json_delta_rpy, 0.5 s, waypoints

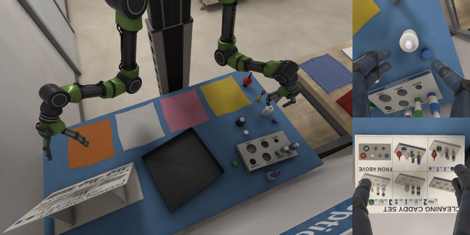R 389 -656 1057, 55 0 -83, -8 100 -5, 126, tips 0 -75 146, 12 74 147, -12 74 147. L 502 371 955, 1 0 -100, 58 81 0, 63, tips 0 41 145, 12 -39 146, -12 -40 146. Base. Camera 765 -294 1738, -44 15 -88, 37 93 -3

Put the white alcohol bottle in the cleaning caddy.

{"right": {"position": {"x": 0.4, "y": -0.2, "z": -0.3}, "rotation": {"roll": 0.2, "pitch": 0.0, "yaw": -0.2}}, "left": {"position": {"x": -14.5, "y": 3.7, "z": -17.3}, "rotation": {"roll": 0.0, "pitch": 0.2, "yaw": 0.2}, "grip": 0.51, "thumb": {"thumb_x": 0.0, "thumb_y": 0.5, "thumb_z": -0.3}, "index": {"index_x": 0.0, "index_y": -0.1, "index_z": -0.1}, "middle": {"middle_x": 0.0, "middle_y": 0.4, "middle_z": 0.0}}, "base": {"forward": -0.3, "left": 0.0, "turn_left": 0.0}}
